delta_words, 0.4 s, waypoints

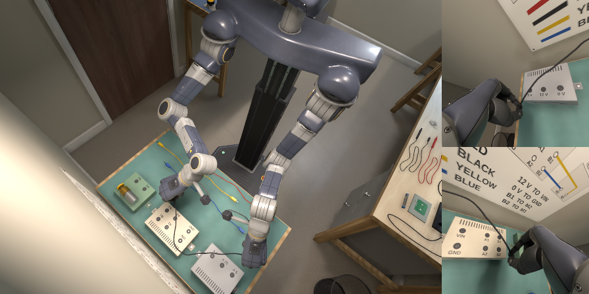R -110 873 263, -5 100 3, -92 -4 -39, 2, tips 16 34 124, 16 56 126, 6 45 63, -10 42 56, -22 42 50. L 158 873 67, 5 100 0, 15 -1 99, 2, tips 15 -34 124, 17 -56 126, 7 -45 63, -10 -43 56, -22 -42 51. Base. Camera 1819, 7 87 49, 100 -8 0

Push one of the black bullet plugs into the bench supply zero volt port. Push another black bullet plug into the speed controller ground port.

R right 33 down 1 near 65 tipnear 20 ccw 8 tipright 10 close 2t501510497i502490496m500500500r499500501l501500500 L left 62 near 8 tipaway 5 cw 10 tipleft 22 close 2t501490497i501511497m500500500r500500500l501500500 B500500500
